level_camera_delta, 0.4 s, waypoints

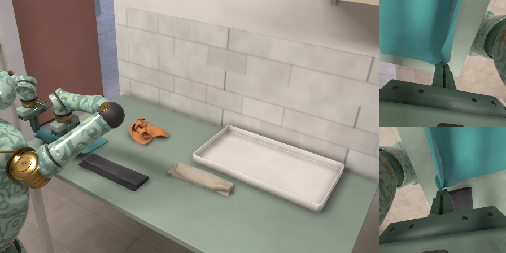R -477 879 1345, 1 100 1, 56 -1 83, 4. L -652 878 1466, 1 100 2, -56 2 -83, 3. Base. Camera 972, 1 50 87, 100 -2 0

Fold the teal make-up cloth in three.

R492509488499500501501 L492510488499500500501 B500501500
